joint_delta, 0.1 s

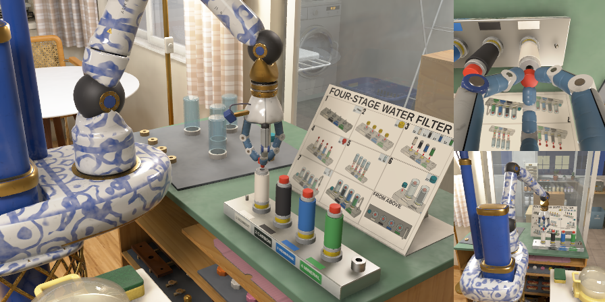R joints -4 19 -46 122 19 46 -113, 354 -218 173, 0 1 -100, 53 85 1, 16, tips 0 -16 146, 14 8 146, -14 8 146. Torso joints 534. Base. Camera -338 -1121 659, 51 77 -38, 83 -55 -1

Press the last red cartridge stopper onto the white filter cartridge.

R508509508507511487490485t500510495i487492493m511493494 B500500500
